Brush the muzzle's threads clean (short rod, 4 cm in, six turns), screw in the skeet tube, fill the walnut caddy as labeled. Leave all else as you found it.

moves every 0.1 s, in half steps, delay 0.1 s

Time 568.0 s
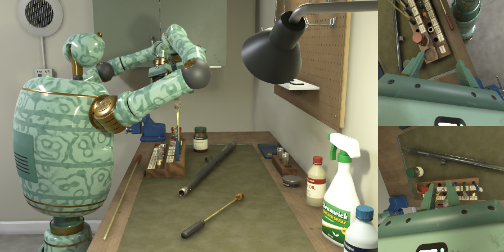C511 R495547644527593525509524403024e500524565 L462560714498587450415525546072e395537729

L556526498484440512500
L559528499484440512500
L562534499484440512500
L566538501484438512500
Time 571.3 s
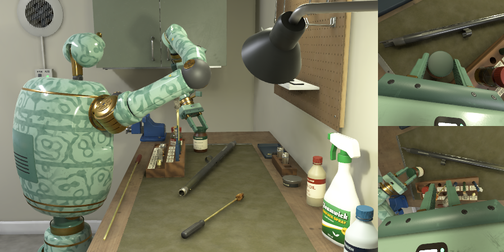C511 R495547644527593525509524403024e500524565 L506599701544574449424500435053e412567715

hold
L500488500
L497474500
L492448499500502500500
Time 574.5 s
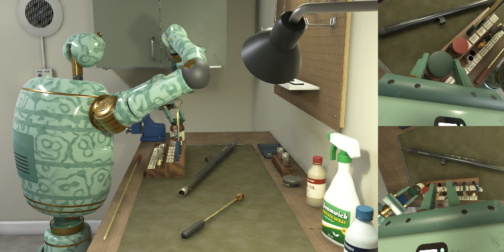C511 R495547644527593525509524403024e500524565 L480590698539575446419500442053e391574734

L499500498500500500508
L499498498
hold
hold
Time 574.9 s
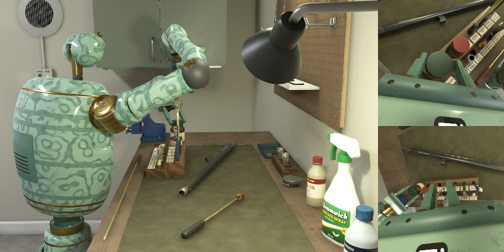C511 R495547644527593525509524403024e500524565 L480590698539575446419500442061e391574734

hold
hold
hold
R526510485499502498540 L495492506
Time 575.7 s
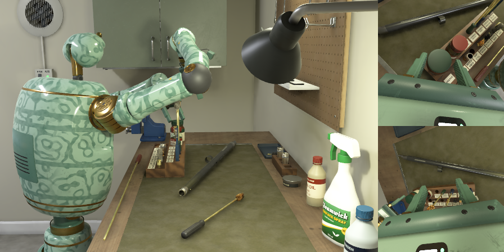C511 R509554637530593521505521402078e501531557 L478585702539575446419500442061e389570736

R590560443490516493500 L475402533
R590562440490518493500 L482382523
R590562440488518491500 L492378509
R589564439487518492500 L500376497
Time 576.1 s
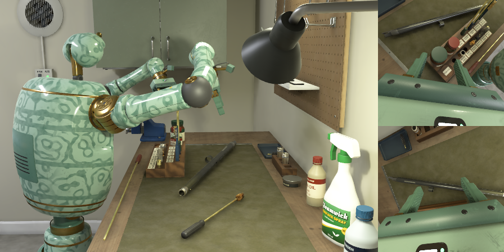C511 R529567625535593511495514401086e500540550 L473563708539575446419500442061e389554737

R589564439487520492500 L503376490
R588564437488520491500 L506376485500500497500
R587564436490520493500 L508378484
R584564438491518494500 L510394483
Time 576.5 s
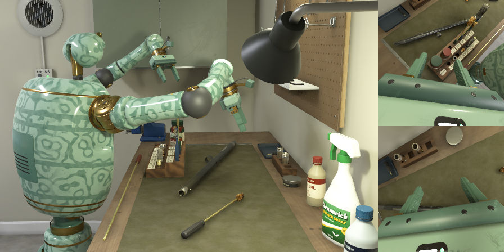C511 R548581613541591498481506402086e500546547 L475537706539575446418501442061e394533729

R582566439491514494500 L508418484
R582568439492512493500 L504454492
R579568442494512495500 L502484499
R564564452495510496500
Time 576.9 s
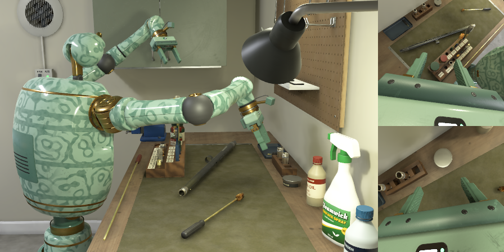C511 R568597599543589487470501405086e501550547 L476522703539575446418501442061e397523720

R549554466496506495500
R526530481498504497500
R508508494
hold
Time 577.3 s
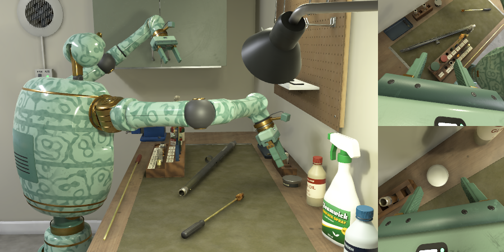C511 R575605594544589484467499406086e502552549 L476522704539575446418501442061e397523720

hold
hold
hold
R514528502
R528556504
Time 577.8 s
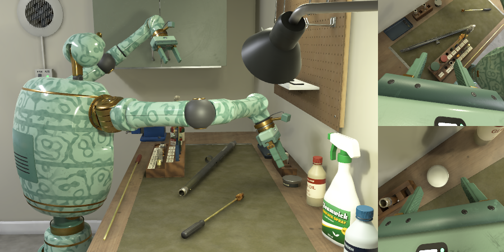C511 R576605594544588484467500406086e503553550 L476522704539575446418501442061e397523720

R533564501
R528554494
R520538493
R511524494
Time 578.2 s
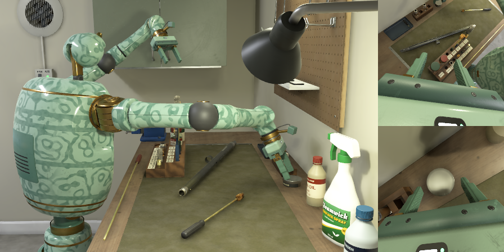C511 R582618594543589484466499406086e505556555 L476522704539575446418501442061e397523720

R506514498
R504508499
R502504499
hold
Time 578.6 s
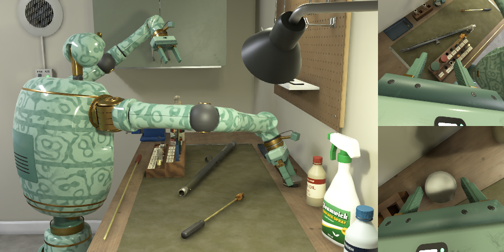C511 R584622594544589484467500406086e505557556 L476522704539575446418501442061e397523720

R499498498
R500498500500500500460
R500498500500500500460
R499498498500500500460
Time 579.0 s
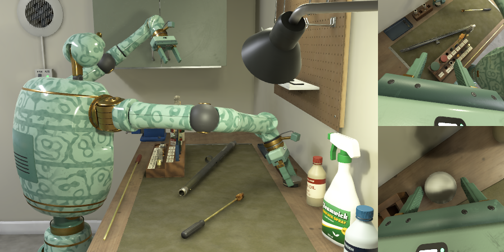C511 R584622594544589484467500406067e505557556 L476522704539575446418501442061e397523720

R499498498500500500490
R500498500500500500490
R498498501500500500490
hold
hold
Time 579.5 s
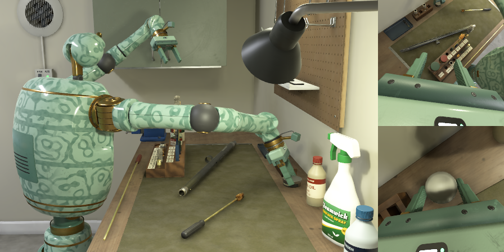C511 R584622594544589484467500406067e505557556 L476522704539575446418501442061e397523720

hold
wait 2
R499488498
R499474498
R496450501502498499500e494476489
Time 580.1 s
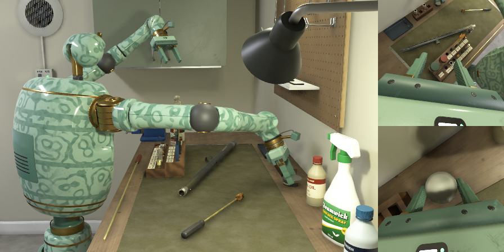C511 R584618594544589484467500406067e505557556 L476522704539575446418501442061e397523720

R491430502
R477408502504496499500
R462394506507494500500
R452392509512492499500
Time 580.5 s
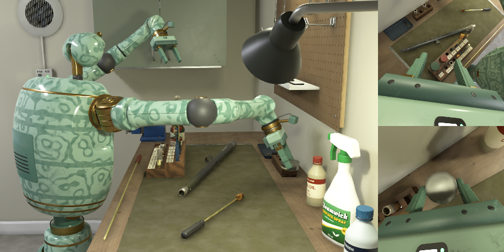C511 R579600594545589489470503405067e502551550 L476522704539575446418501442061e397523720

R444394512514490499500
R436394515519488499500
R430398520523488498500
R427404522529488499500
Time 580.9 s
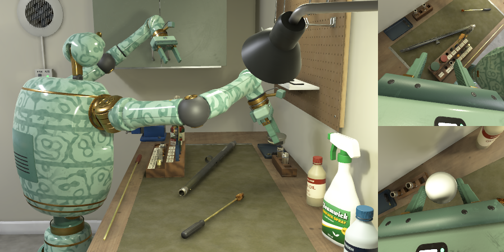C511 R566578597547588505478517404067e496550540 L476522704539575446418501442061e397523720

R422406526532484499500
R418410531536482498500
R416410535539482499500
R413412537542482499500
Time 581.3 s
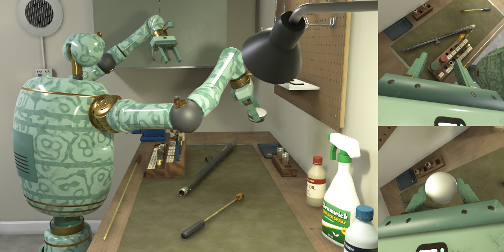C511 R549558603546583533490541410067e491552533 L476522704539575446418501442061e397523720

R409416542544480499500
R406418545544478499500
R403422547543478501500
R402428553538480501500
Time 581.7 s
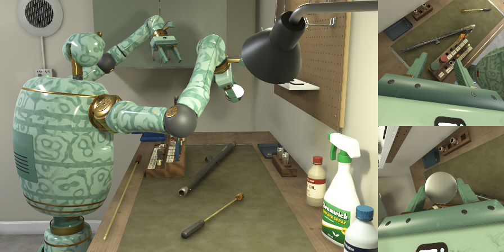C511 R526539613537565566503570429067e488555529 L476522704539575446418501442061e397523720

R400434557534480502500
R400442559527480503500
R399450565521482502500
R398462571511486502500
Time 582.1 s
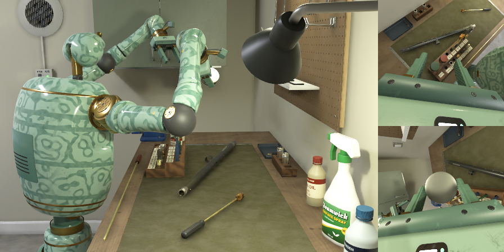C511 R505528626527553580510581442067e489552530 L476522704539575446418501442061e397523720

R400474574501488502500
R405490580493490500500
R410504584484492499500
R416518588475494496500e526406588
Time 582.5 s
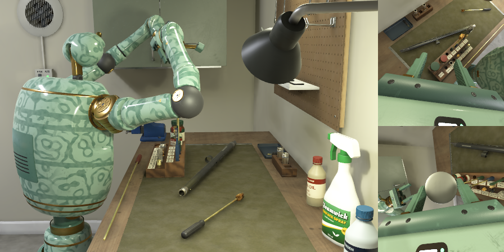C511 R487527640523558578513577438067e495538542 L476522704539575446418501442061e397523720

R421530588468496494500e516398605
R431544588464498492500e505402618
R440554587461500491500e494410629
R450564584460500490500
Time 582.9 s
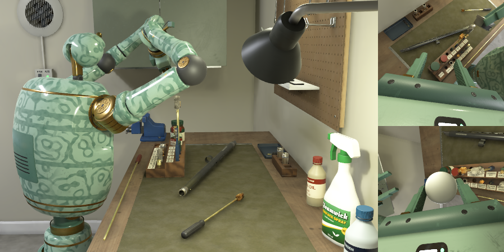C511 R472536658527576560518557420067e496516567 L476522704539575446418501442061e397523720

R458572581460500490500
R466580578462500489500
R473584575463502487500
R478588574464502489500
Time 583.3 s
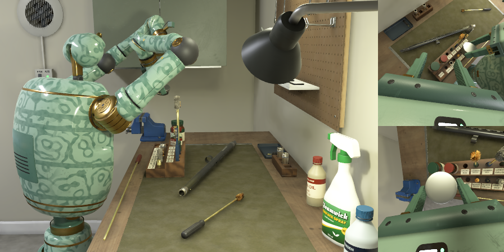C511 R464556677536588532521526406067e489507597 L476522704539575446418501442061e397523720

R482592570468500491500
R489596566476498491500
R492600563480498493500
R496602558482498493500
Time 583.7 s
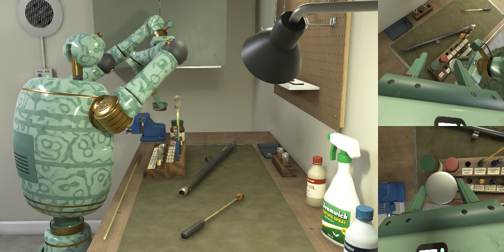C511 R461577691542589515523506403067e480511622 L476522704539575446418501442061e397523720

R498606554486498495500
R499612546490496497500
R502612536493496498500
R503600520
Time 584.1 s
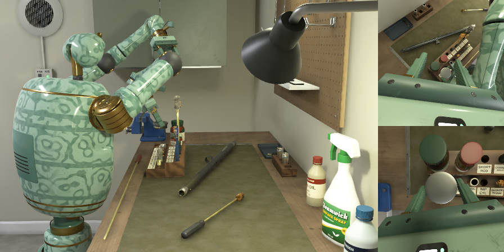C511 R461597699545589510524498403067e476524638 L476522704539575446418501442061e397523720

R502582509500498500500
R500546503
hold
R499500498
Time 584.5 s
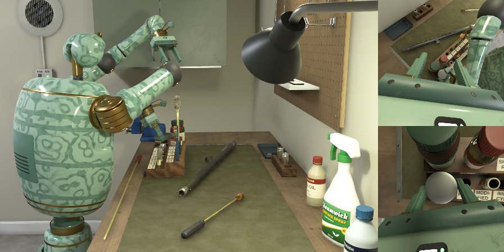C511 R461609701545589510525498403067e476530641 L476522704539575446418501442061e397523720

hold
L499500498
hold
R498502501
R497514502
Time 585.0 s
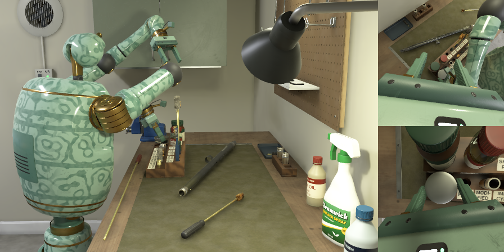C511 R461609701544589510525498403067e476531641 L476522704539575446418501442061e397523720

R498522504
R500522503
R500518500
hold
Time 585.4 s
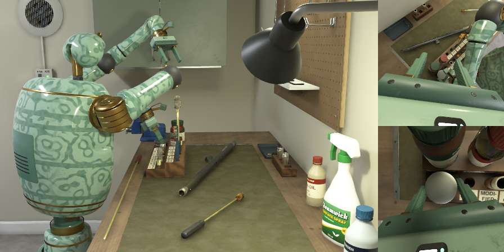C511 R461614701544589510525498403067e476534643 L476522704539575446418501442061e397523720

hold
hold
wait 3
R499500498500500500510
R499500498500500500508
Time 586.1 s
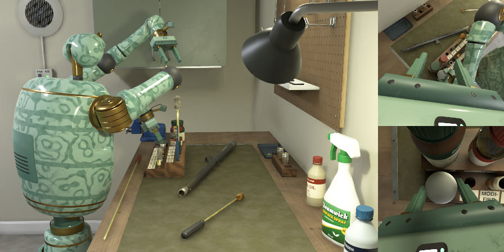C511 R461614701544589510525498403076e476534643 L476522704539575446418501442061e397523720

hold
hold
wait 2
R494488499
R489478498
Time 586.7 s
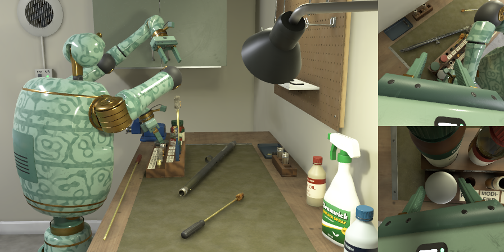C511 R460613701544589510525498403075e476533643 L476522704539575446418501442061e397523720

R481464494
R477450492500500500466
R476426485502502499500
R482404476502504499500e496444471
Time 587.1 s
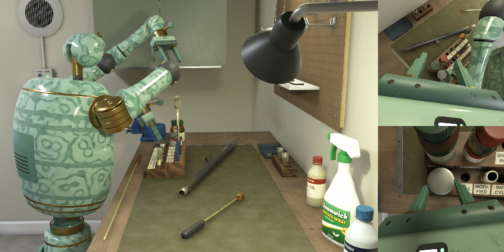C511 R456600699545589510525499403041e474526641 L476522704539575446418501442061e397523720

R499394466501506502500
R522398456502508503500
R547406450504510502500
R565418447504512502500
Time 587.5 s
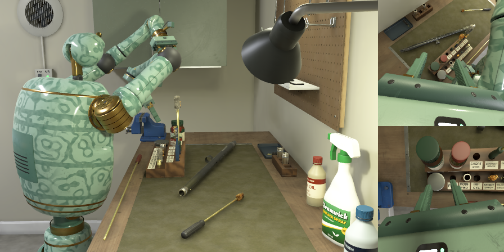C511 R461581691544589510520501402041e478513628 L476522704539575446418501442061e397523720

R578432444504512505500
R589446446505512506500
R601460448506514505500
R605472450507516502500
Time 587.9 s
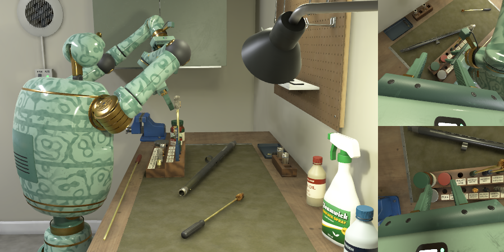C511 R483568679541591510509507401041e487509609 L476522704539575446418501442061e397523720

R607484453506514501500
R608492455503512500500
R612500457500512497500
R613508458501510494500
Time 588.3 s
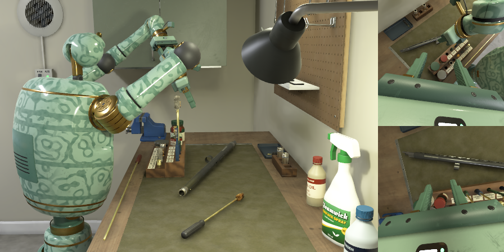C511 R504567671541591509501509400041e494512595 L476522704539575446418501442061e397523720

R613516461497508492500
R614520463494506489500
R614526465493504488500
R611532468493504488500
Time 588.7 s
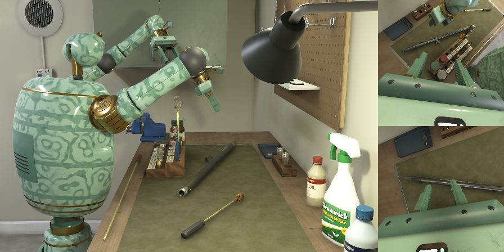C511 R531572663548588504497506400041e498518588 L476522704539575446418501442061e397523720

R610536471493504490500
R610540471493502490500
R609546472494502489500
R607552476494504489500
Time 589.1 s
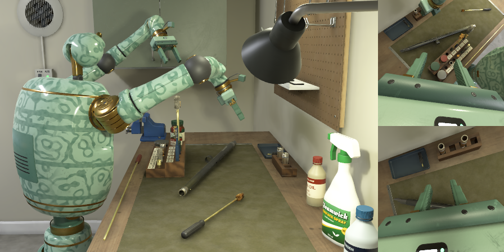C511 R552580658553585499495502400041e502525589 L476522704539575446418501442061e397523720

R603558478494504492500
R596560481495502494500
R579560486498502494500
R557554490
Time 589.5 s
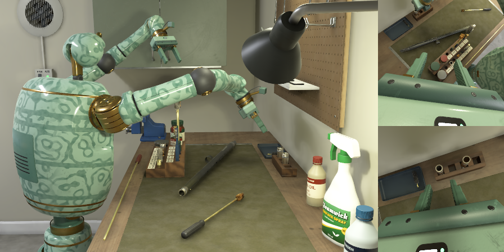C511 R573593654556583495493499400041e506535594 L476522704539575446418501442061e397523720

R529532496
hold
hold
R498500501
